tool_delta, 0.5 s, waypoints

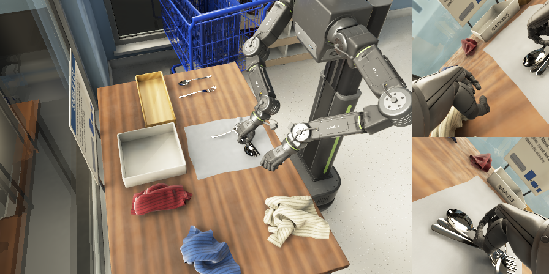R 132 1087 957, 0 100 0, -95 0 -30, 0, tips 15 33 89, 17 42 91, 6 37 55, -8 35 48, -18 35 44. L 214 1029 781, 0 100 0, 97 0 25, 8, tips 15 -25 90, 15 -54 92, 6 -37 62, -8 -34 55, -18 -32 50. Base. Camera 1906, -2 74 68, 100 3 0

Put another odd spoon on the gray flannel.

R498501475500500495506t499493501i498511500m499499508r500499506l501498505 L500500500500500500499t500500500i500500500m500500500r500500499l500500499 B500500500
